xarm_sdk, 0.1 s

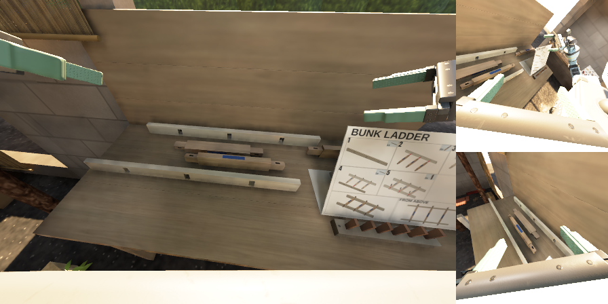R 478 -310 371, 56 68 -47, 82 -55 17, 110. L 392 196 454, 21 -88 -42, -82 -39 41, 110. Base. Head 0 48. Camera 183 -1 531, 67 0 -74, 0 -100 0
right.set_servo_cartesian([477.9, -310.1, 370.5, 160.8, -59.8, 72.8])
right.set_gripper_position(850)
left.set_servo_cartesian([391.8, 196.0, 453.6, 135.6, -53.7, -26.1])
left.set_gripper_position(850)
base.move(0.0, 0.0, 0.0)
head.move(-0.1, 48.0)

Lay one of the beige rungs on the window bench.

right.set_servo_cartesian([498.2, -286.8, 375.8, 147.8, -60.8, 89.6])
left.set_servo_cartesian([391.7, 196.5, 454.0, 135.5, -53.7, -26.0])
base.move(0.0, -0.1, 0.0)
head.move(-0.2, 48.1)
